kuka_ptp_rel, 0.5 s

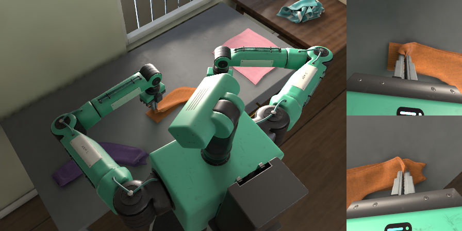R joints 82 73 -87 127 85 -88 96, 441 -338 800, 0 -1 -100, -66 -75 1, 3. L joints 80 15 -84 101 81 -96 100, 512 -35 800, 0 0 -100, 26 -97 0, 4. Torso joints 482. Base. Camera -195 271 1842, 49 -28 -83, -52 -86 -2

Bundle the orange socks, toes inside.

R: PTP_REL {A1 -1.28, A2 1.12, A3 -0.52, A4 2.50, A5 -1.38, A6 1.02, A7 1.47}
R: GRIP(2.1)
L: PTP_REL {A1 -0.98, A2 0.57, A3 -0.55, A4 2.57, A5 -0.83, A6 0.27, A7 1.98}
L: GRIP(0.0)
